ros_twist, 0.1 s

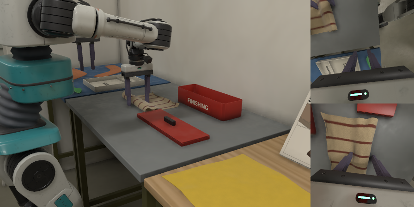R 465 3 14, 0 0 -100, -98 20 0, 76. L 363 258 142, 0 0 -100, -98 20 0, 40. Base. Camera -275 -1025 408, 60 74 -31, 77 -63 -1

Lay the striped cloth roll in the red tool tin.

right_twist: {linear: {x: 0.000, y: 0.000, z: 0.000}, angular: {x: 0.00, y: 0.00, z: 0.00}}
right_gripper: {position: 0.070}
left_twist: {linear: {x: 0.000, y: 0.000, z: 0.000}, angular: {x: 0.00, y: 0.00, z: 0.00}}
left_gripper: {position: 0.040}
cmd_vel: {linear: {x: 0.000, y: 0.000}, angular: {z: 0.00}}
